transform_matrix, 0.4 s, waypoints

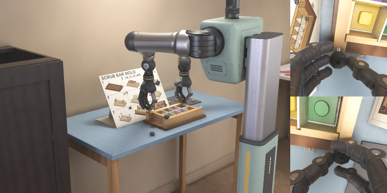R 480 -290 920, 1 -2 -100, 100 8 0, 21, tips 0 -15 145, 23 -1 141, 0 24 147, -23 -2 141. L 534 -11 940, 1 0 -100, -99 11 -1, 23, tips 0 21 145, 23 -16 146, 0 -20 147, -23 -17 146. Base. Camera -780 1721 1638, 59 -76 -28, -79 -61 -1
right matrix: -0.084 0.996 0.006 0.480 0.996 0.084 -0.018 -0.290 -0.018 0.004 -1.000 0.920; gripper: 0.021; thumb: 0.000 -0.015 0.145; index: 0.023 -0.001 0.141; middle: 0.000 0.024 0.147; ring: -0.023 -0.002 0.141
left matrix: -0.110 -0.994 0.007 0.534 -0.994 0.110 -0.002 -0.011 0.001 -0.007 -1.000 0.940; gripper: 0.023; thumb: 0.000 0.021 0.145; index: 0.023 -0.016 0.146; middle: 0.000 -0.020 0.147; ring: -0.023 -0.017 0.146
base: 0.000 0.000 0.000

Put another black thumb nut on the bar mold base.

right matrix: -0.078 0.997 0.011 0.483 0.997 0.078 -0.016 -0.289 -0.017 0.009 -1.000 0.921; gripper: 0.006; thumb: 0.000 0.006 0.135; index: 0.023 -0.002 0.141; middle: 0.000 -0.005 0.134
left matrix: -0.110 -0.994 0.011 0.533 -0.994 0.110 -0.003 -0.017 0.001 -0.011 -1.000 0.928; gripper: 0.008; thumb: 0.000 0.018 0.145; index: 0.023 -0.017 0.146; middle: 0.000 -0.015 0.145; ring: -0.023 -0.018 0.146
